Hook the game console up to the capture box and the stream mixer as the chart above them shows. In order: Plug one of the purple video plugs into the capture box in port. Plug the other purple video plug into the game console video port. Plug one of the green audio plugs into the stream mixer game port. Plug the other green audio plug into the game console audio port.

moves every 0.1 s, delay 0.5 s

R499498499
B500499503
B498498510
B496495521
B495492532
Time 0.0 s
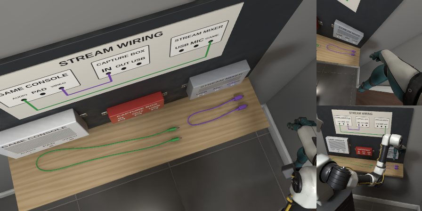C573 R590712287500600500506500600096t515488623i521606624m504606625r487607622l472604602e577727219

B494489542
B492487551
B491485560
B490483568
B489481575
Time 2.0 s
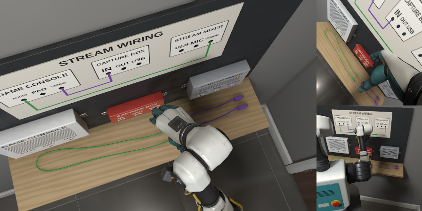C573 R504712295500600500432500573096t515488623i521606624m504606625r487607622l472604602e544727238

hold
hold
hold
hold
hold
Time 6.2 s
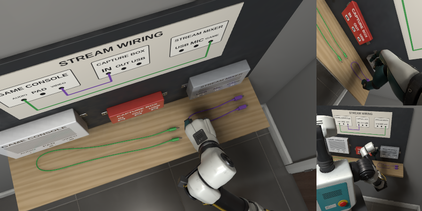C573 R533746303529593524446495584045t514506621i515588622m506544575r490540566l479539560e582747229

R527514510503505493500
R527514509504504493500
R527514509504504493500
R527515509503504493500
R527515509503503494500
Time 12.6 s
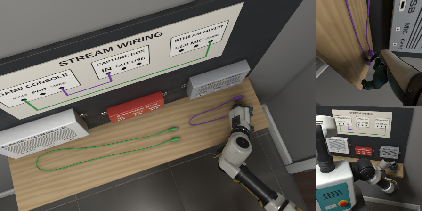C573 R581786326565572524465500594045t514506621i515588622m506544575r490540566l479539560e604743226

R503500492
R502500492
R502501493
R501500494
R499496497
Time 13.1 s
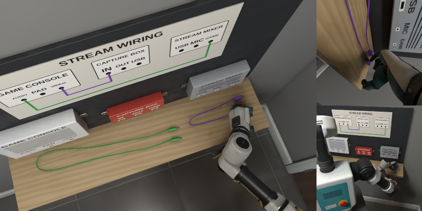C573 R581786326565572524465500594045t514506621i515588622m506544575r490540566l479539560e604743226

R498491501499499500500
R493489508499498500500
R488488514
R485491517
R486493517
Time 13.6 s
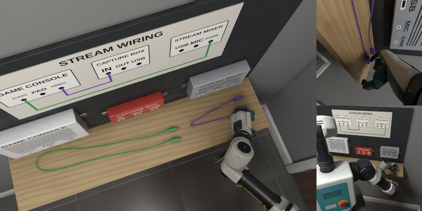C573 R583787322565572524465500594045t514506621i515588622m506544575r490540566l479539560e607743224

R490496511
R496497504
hold
hold
hold
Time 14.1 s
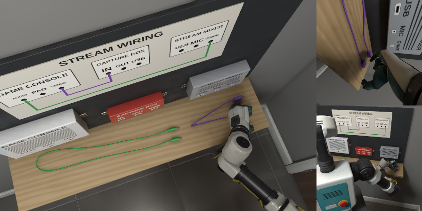C573 R579783327565572525464501593045t514506621i515588622m506544575r490540566l479539560e603743227

hold
R504505502t501504496i500493490
R508511505501501500500t502511488i501488486
R510516506501502500500t501512487i501489488
R508515504t501509490i501491494
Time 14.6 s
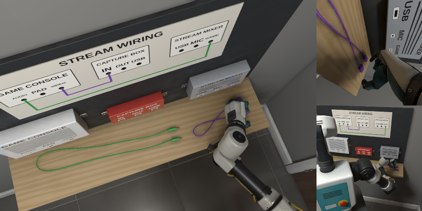C573 R577783330565572525464501593045t514506621i515588622m506544575r490540566l479539560e599743229

R506512501500501500500t501507496i500498499
R503507498t500500499i501495499
R501503495t500506498i502490497m500500498r500500498l500500498
R501502493t500502500i500498500m501500500r500501500l499500500
R502502494t501506498i501495498m500500499r500500499l500500499
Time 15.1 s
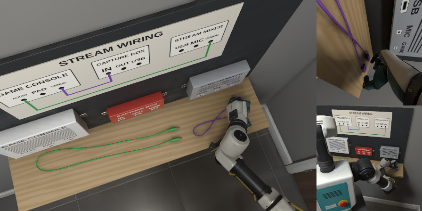C573 R580788332565572524465500594027t516517609i516575608m506544575r490540566l479539560e598743229

R502503495t501500500i499504501m500500501r500500501l500500501
R500503499t500499500i499503501
R498502501
R497500503
R498499502
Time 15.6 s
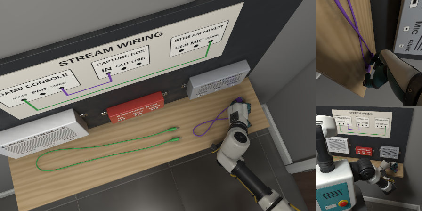C573 R582791331565572524466500594017t516524606i517568607m506544574r490540565l479539559e598744228

R499499501
hold
hold
hold
hold
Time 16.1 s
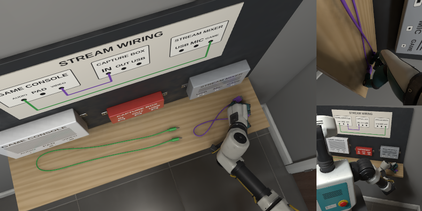C573 R581793331565572524466500594018t517523606i517570608m506544574r490540566l479539560e597745228

hold
hold
Rt501505500i501495500
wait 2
R500500499i500495500
Ri500495500
Rt500497500
Ri501495500
R500500499
